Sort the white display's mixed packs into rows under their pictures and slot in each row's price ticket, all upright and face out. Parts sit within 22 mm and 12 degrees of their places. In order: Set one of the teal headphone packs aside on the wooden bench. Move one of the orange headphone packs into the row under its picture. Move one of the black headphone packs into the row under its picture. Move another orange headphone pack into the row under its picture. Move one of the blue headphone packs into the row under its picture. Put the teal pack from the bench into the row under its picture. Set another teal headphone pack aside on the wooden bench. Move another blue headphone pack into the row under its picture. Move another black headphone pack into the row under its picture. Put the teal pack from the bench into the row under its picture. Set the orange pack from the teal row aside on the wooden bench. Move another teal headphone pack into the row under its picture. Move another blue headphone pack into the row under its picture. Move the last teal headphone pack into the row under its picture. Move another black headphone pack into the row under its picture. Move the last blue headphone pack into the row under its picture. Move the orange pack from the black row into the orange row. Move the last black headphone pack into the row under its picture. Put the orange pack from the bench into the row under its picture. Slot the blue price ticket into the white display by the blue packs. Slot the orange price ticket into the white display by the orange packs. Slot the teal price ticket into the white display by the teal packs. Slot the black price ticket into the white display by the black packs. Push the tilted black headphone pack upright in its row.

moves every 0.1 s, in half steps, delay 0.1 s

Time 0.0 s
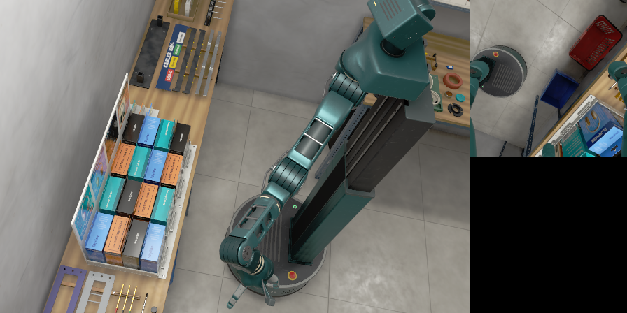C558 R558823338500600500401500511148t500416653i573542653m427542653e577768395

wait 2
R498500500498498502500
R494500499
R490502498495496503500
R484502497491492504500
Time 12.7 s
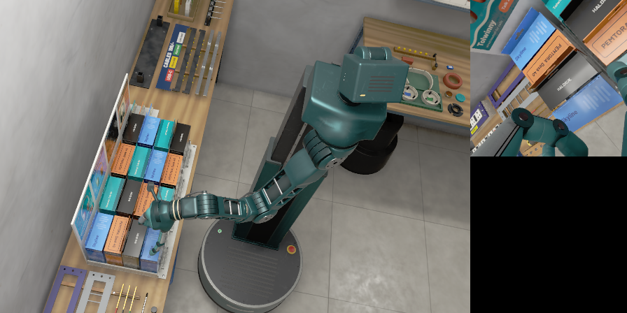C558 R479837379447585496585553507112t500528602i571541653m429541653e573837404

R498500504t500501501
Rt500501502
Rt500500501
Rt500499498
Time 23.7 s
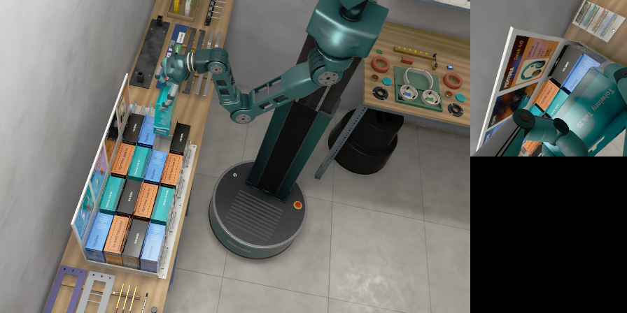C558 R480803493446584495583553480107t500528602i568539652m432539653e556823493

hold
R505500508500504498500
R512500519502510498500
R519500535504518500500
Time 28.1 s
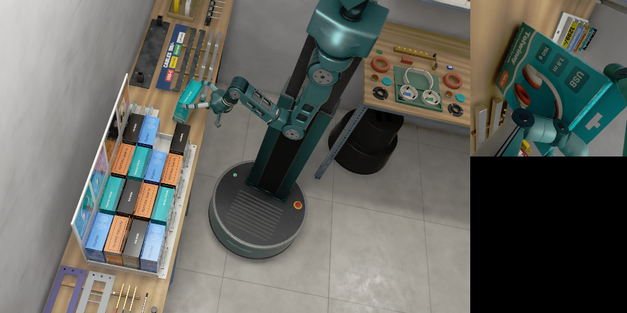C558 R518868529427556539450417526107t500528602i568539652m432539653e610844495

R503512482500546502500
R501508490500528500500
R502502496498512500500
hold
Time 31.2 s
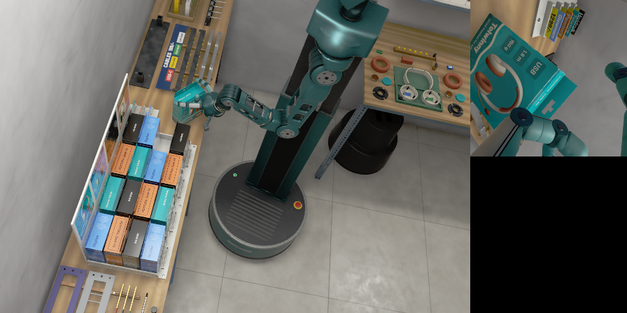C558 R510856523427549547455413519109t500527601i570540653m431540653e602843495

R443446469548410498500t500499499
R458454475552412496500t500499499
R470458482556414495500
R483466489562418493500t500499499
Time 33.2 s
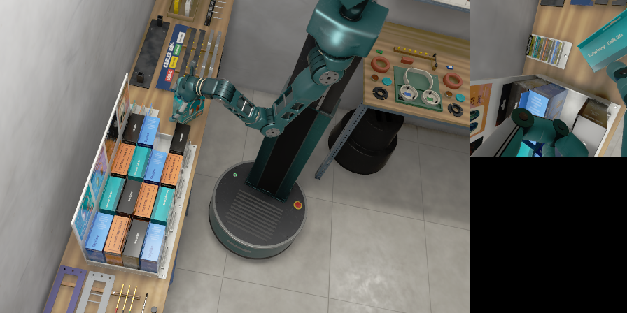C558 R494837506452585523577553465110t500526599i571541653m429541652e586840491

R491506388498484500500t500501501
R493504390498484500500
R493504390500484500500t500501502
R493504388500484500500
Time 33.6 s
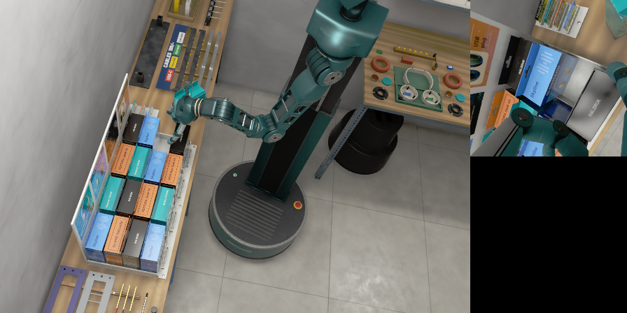C558 R492838482449585517581553474111t500527599i571541653m429541652e585839485

R491506388498484500500t500501502
R491506394498484500500t500500501
R492508404500484498500t500499499
R494518432500488500500t500499500
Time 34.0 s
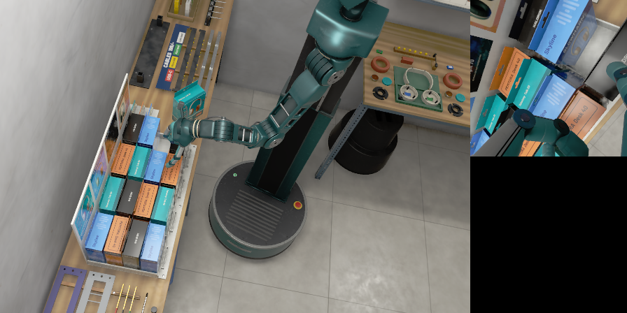C558 R490839459448585511583553483111t500528602i571541653m429541652e583837477

R497526462t500499499
R501520486498498500500t500499498
hold
Rt500500499
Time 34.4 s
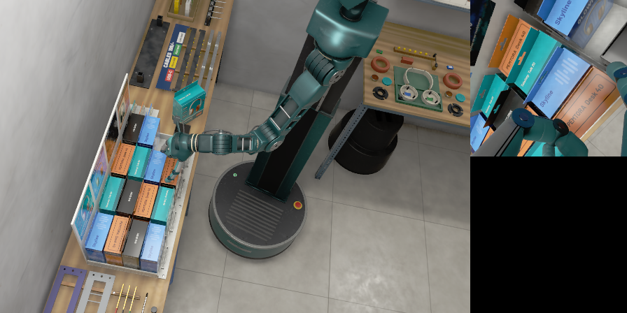C558 R490843448448585508584553488111t500527600i571541653m429541652e582836474

hold
R500502500
R500514500t500500501
R500530500t500501501
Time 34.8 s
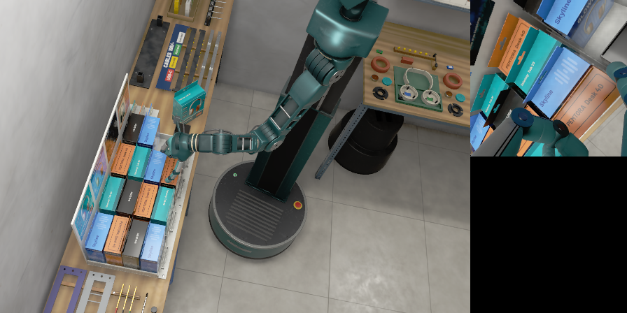C558 R490844448448585508584553488111t500527599i571541653m429541652e583836474

R502546500t500501502
R502552500t500501502
R500546500
R500534500t500499499
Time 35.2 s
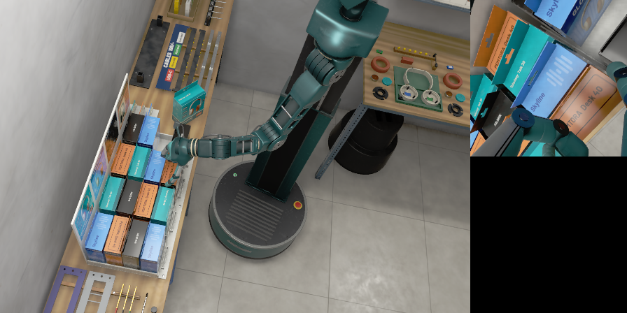C558 R490852448448585508584553488111t500528601i571541653m429541652e585837476

R500520500t500499499i501501499m499501500
R500506500i502501498
Rt500499499i502501498
Rt500499498i503502498
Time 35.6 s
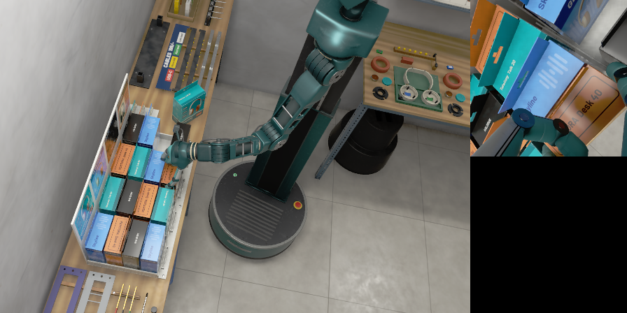C558 R490857448448585508584553488111t500527601i571541653m429541653e587838477

Rt500500499i500500499m502499500
Ri498499500m500500499
Ri497498501
Rt500501501i495497501m500500499
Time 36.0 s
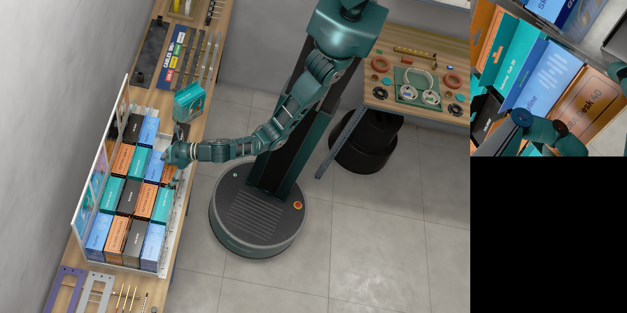C558 R490857448448585508584553488110t500527599i571541651m429541652e587838477

Rm502499500
Rt500501502i495497501m504498501
Ri494496502m506497502
Ri492496502m507496502
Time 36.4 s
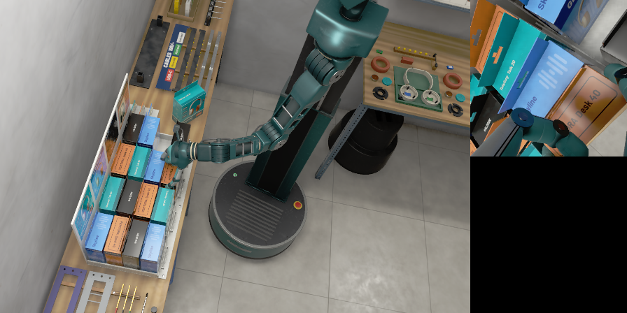C558 R490857449448585508584553488109t500528601i568539652m429541651e587838477

Rt500499499i491495503m509495503
Rm509495503
Rm509495503
Rt500499499m509495503
hold
R500496500
R500482500
R500462500
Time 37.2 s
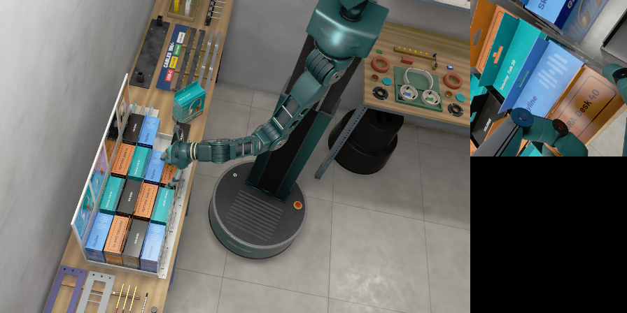C558 R490857448448585508584553488106t500526600i567539653m431540652e587838477

R500436500
R500414500
R500398500
R500392500
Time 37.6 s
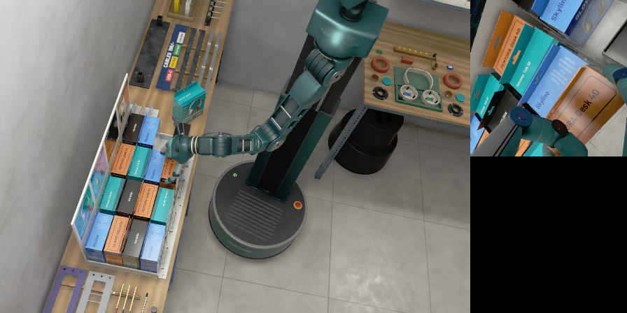C558 R490847448447585508584553488106t500526600i567539653m431540652e583836474

R502396500
R500402500
R500404500
R498406504
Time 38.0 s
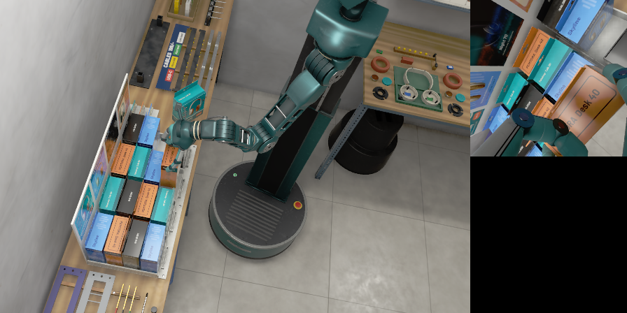C558 R490823448447585508584553488106t500526600i567539653m431540652e574830468

R494422529
R487442559
R481466588498502500500
R480484604494502500500
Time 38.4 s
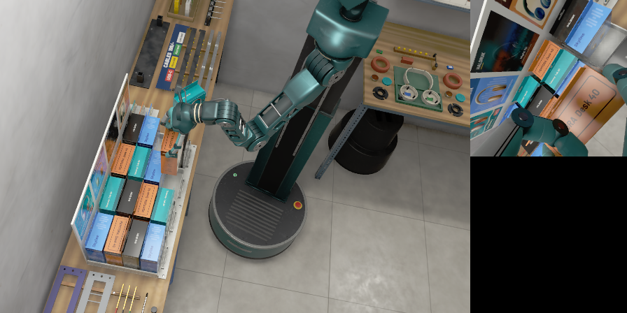C558 R488807454447585508584553488106t500526600i567539653m431540652e564823466

R483494612488500501500
R485494612484500501500
R487494605484502501500
R488498595488502503500
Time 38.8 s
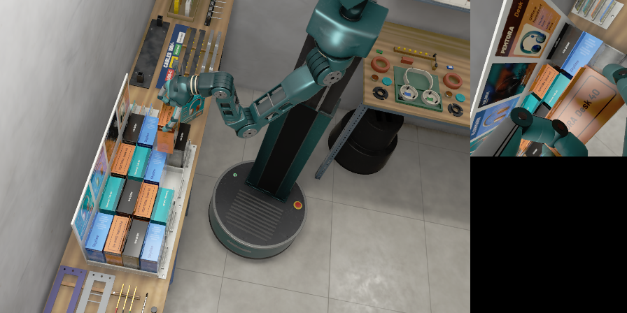C558 R484804476447585502583553483106t500526600i567539653m431540652e559824480

R489510567492500503500
R493520537
R497516514
hold
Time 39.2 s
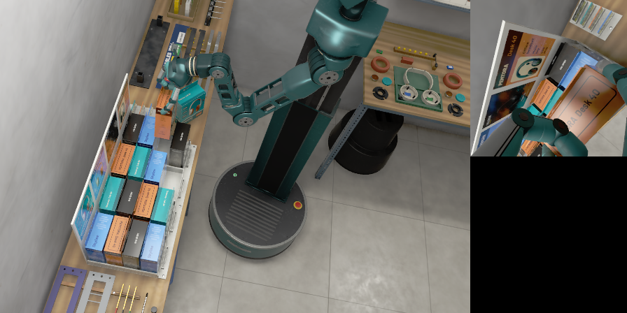C558 R482805491446584496583553480106t500526600i567539653m431540652e559825491

hold
hold
R502512500502502498500
R502526498502504498500
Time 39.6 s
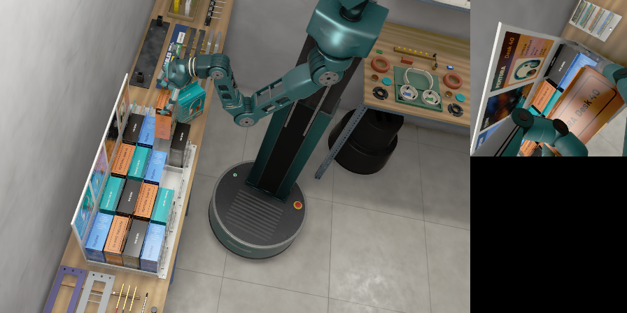C558 R482807492446584497583553480106t500526600i567539653m431540652e560826492

R502542496502504500500
R502550498
R502546498
R502534500
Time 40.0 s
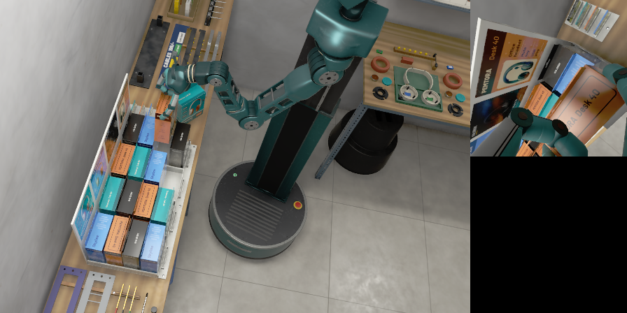C558 R482815491446584499582553479106t500526600i567539653m431540652e566830491

R502518500
hold
R500500500
hold
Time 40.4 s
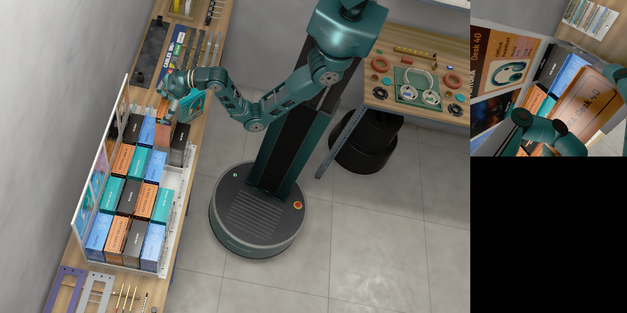C558 R482820491446584499582553479106t500526600i567539653m431540652e569832491

R500502498502500498500
R499512492506500498500
R499530482512500497500
R498560474516500497500
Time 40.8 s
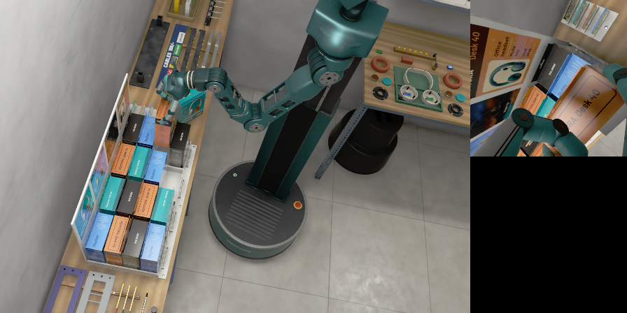C558 R482821491447585501583552480106t500526600i567539653m431540652e570832490

R496582472516500497500
R499598482510500499500
R501604494
R502596502
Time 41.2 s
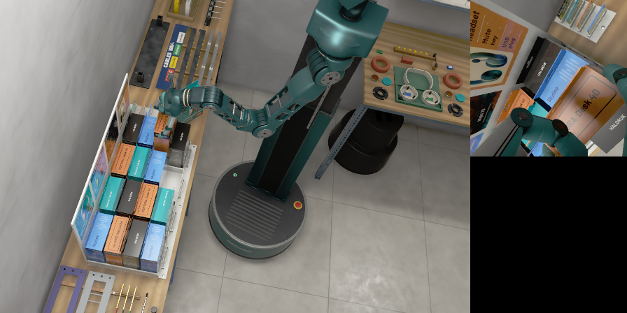C558 R481837486448585509584553485106t500526600i567539653m431540652e578837488

R500578502
R500556500
R502538500
R502518498
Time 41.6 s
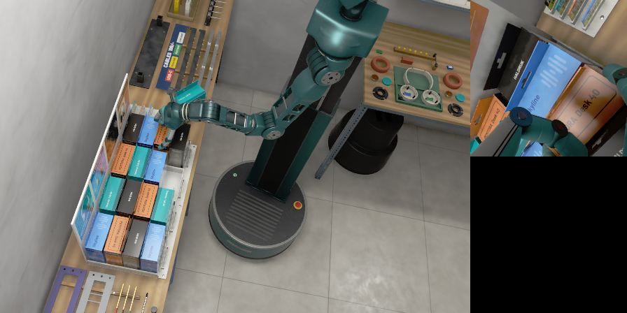C558 R481855486448585509583553485106t500526600i567539653m431540652e586840489

hold
hold
hold
Rt500500499i501500501m499501501
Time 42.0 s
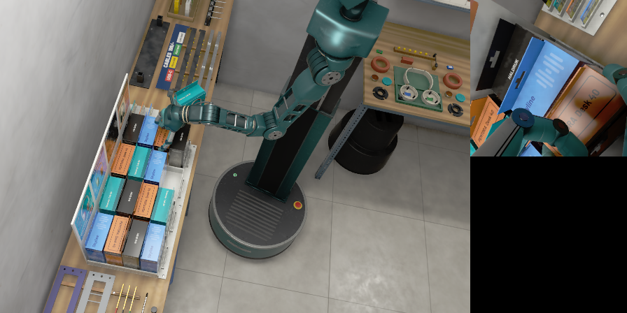C558 R481857486448585509583553485106t500526600i567539653m431540652e587840489

Ri499499502
Ri498499502m500500501
Ri498499502m500500501
Rt500500501i500500501m501499500
Ri502501500
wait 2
Rt500501502i503502498
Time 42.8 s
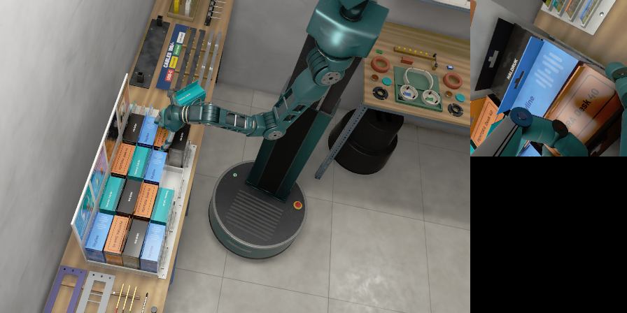C558 R481857486448585509584553485110t500526599i571541654m429541653e587840489

hold
Rt500500499i503502498
Rt500499499i499499500
R500498500t500499499
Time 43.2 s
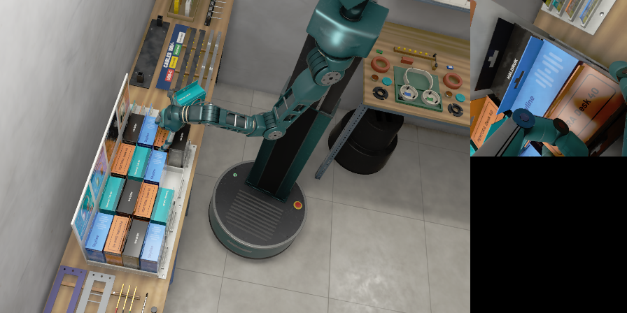C558 R481857486448585509584553485112t500527600i574542652m429541653e587840489

R500482500t500499499m500500499
R500462500t500500499i498499501
R502436500
R508420499500498500500
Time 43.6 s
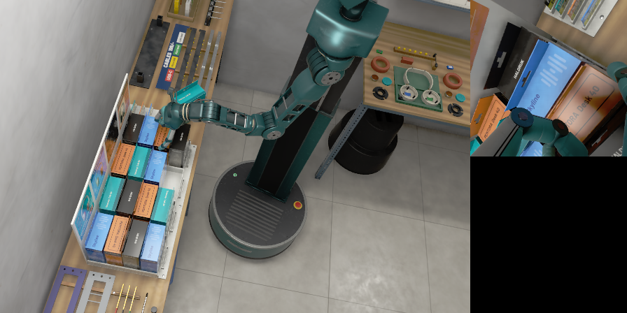C558 R482852486448585509583553485110t500526599i571541653m430541652e586840489

R530434496t500501501m499500501
R551462492500496500500i501500500m500500501
R561490491m500500501
R555508491500496500500t500501501
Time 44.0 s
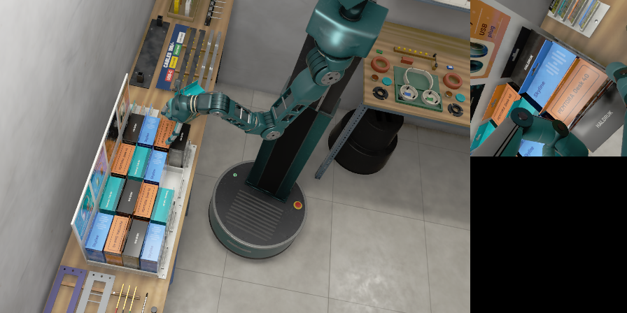C558 R489840485447585508584553487111t500527600i571541653m429541652e585839489

R538532493t500501502
R516550497t500500501
R504558500t500499499
R500554500t500499500
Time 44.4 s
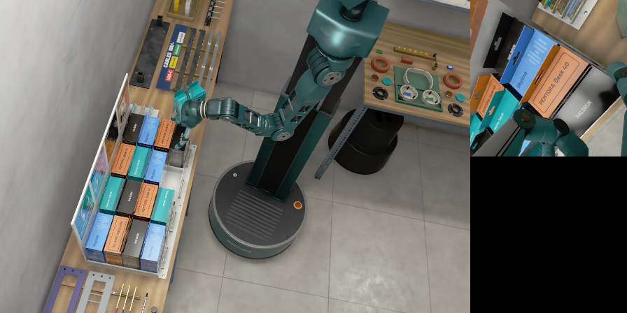C558 R496847484447585508584553488111t500528601i571541653m429541653e595842490

R500544500t500499499
R500534500t500499499
R502520500
Rt500500499
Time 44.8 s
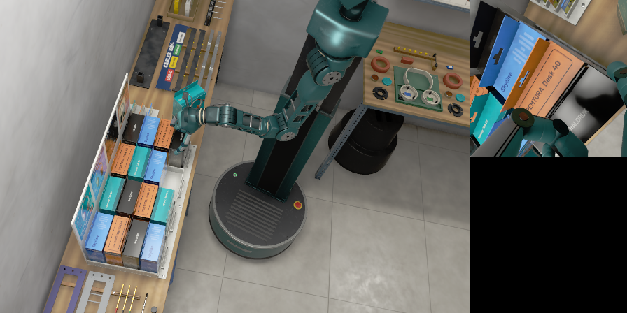C558 R496856484448585507584553488111t500526600i571541653m429541653e599843491

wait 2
Rt500501501i500500499m501499500
hold
R500500500t500501501
Rt500501502i498499500m500500499
Rt500500501m499501498
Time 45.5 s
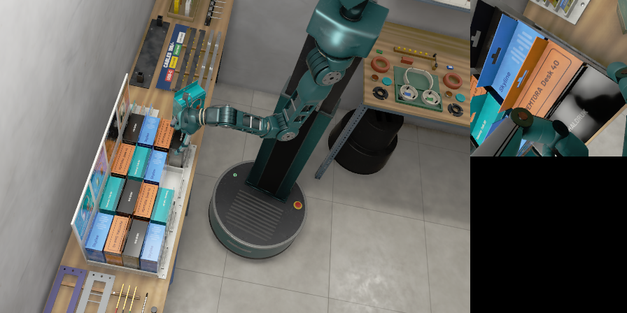C558 R496857484447585507584553488111t500527600i571541652m430541653e600843491

Rt500499499i497498500
Rt500499499m501500499
Rt500499499i497498500m504498501
Rt500499499i495497501m508496503
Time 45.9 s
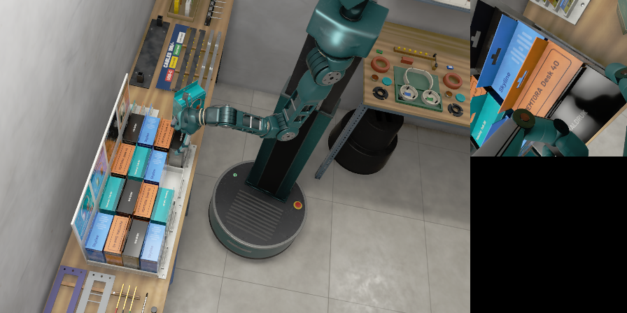C558 R496857484447585507584553488109t500527600i569540652m429541651e600843491

Ri494496502m509495503
Rt500500499i492495502m509495503
Ri491495503m509495503
R500496500t500501501m509495503
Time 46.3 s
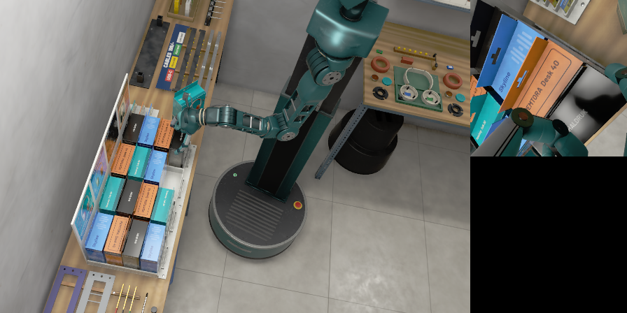C558 R496857484447585507584553488106t500526599i569540652m432539652e600843491

R500482500i491495503m509495503
R500464500
R500436498
R500414500
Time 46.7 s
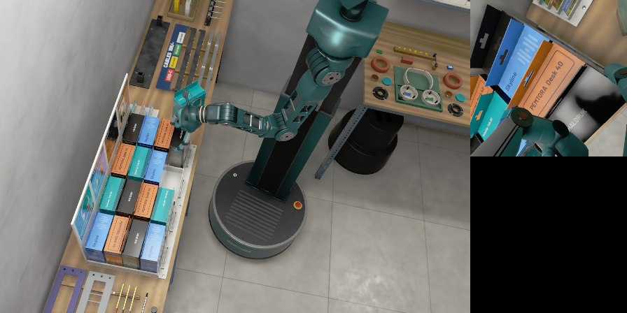C558 R496852484447585508584553488107t500527600i568539652m432539653e599843491

R500398500
R500394502
R501398514492500499500
R504406526484500501500
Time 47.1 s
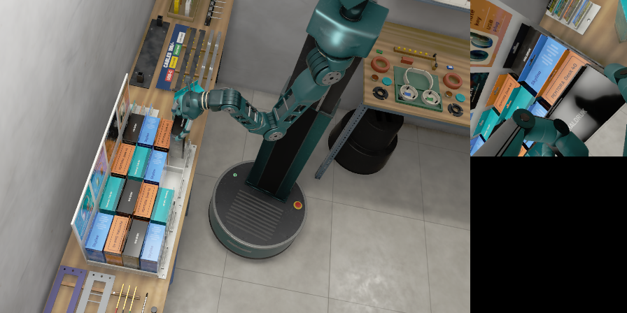C558 R496831484447585507584553487106t500527600i568539652m432539653e587840488

R505410532480500502500
R504410528482500501500
R500414506488500501500
R498424474
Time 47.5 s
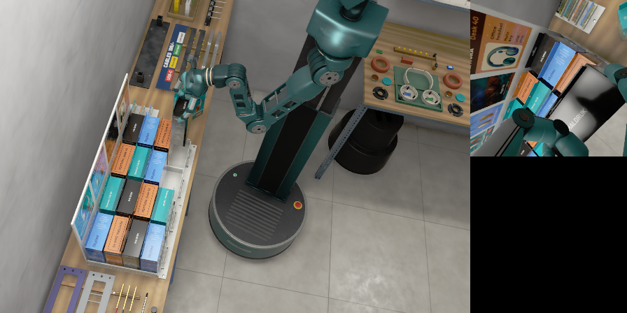C558 R496812490446584496583552481106t500527600i568540652m432539653e572834490

R493452434504502500500
R488482403510502497500
R487502389512500497500
R487504389514500499500
